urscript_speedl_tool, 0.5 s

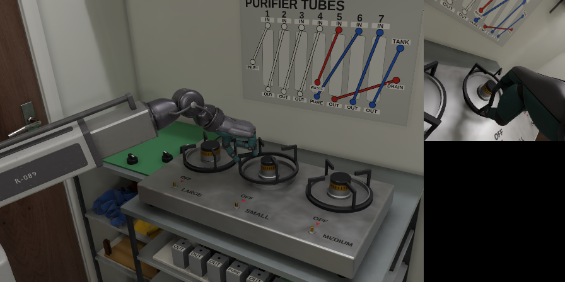R 57 551 1035, 18 98 4, 97 -19 18, 17, tips 15 20 122, 15 72 123, 7 32 70, -8 29 64, -17 31 56. Base. Camera 706, -3 44 90, 100 7 0

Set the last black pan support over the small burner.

speedl(in_tool([0.000, -0.002, 0.026, -0.05, 0.00, 0.00]), a=5)
rq_move(251)
set_thumb([0.000, 0.000, 0.000])
set_index([0.000, 0.000, 0.000])
set_middle([0.000, 0.000, 0.000])
set_ring([0.000, 0.000, 0.000])
set_little([0.000, 0.000, 0.000])
set_base([0.000, 0.000, 0.000])
